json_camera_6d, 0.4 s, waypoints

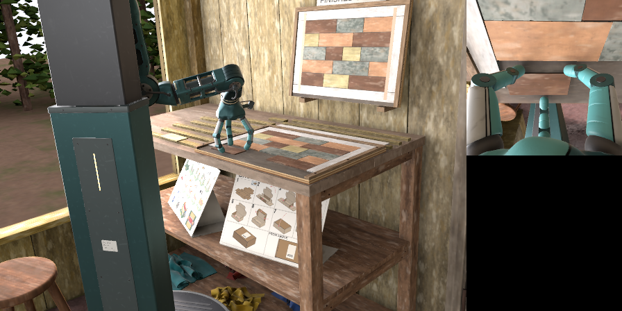R -1 -34 1557, 7 95 29, 19 27 -94, 75, tips 0 -46 152, 40 23 152, -40 23 152. Base. Camera 452, -8 -95 -29
{"arm": {"position": [-0.001, -0.034, 1.557], "rotation": [0.980, -0.123, 0.159, 0.187, 0.271, -0.944], "gripper": 0.075, "thumb": [0.000, -0.046, 0.152], "index": [0.040, 0.023, 0.152], "middle": [-0.040, 0.023, 0.152]}, "base": [0.000, 0.000, 0.000]}

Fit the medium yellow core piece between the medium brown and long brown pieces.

{"arm": {"position": [-0.004, -0.037, 1.559], "rotation": [0.975, -0.167, 0.145, 0.190, 0.301, -0.934], "gripper": 0.076, "thumb": [0.000, -0.046, 0.152], "index": [0.040, 0.023, 0.152], "middle": [-0.039, 0.023, 0.152]}, "base": [0.000, 0.000, 0.000]}
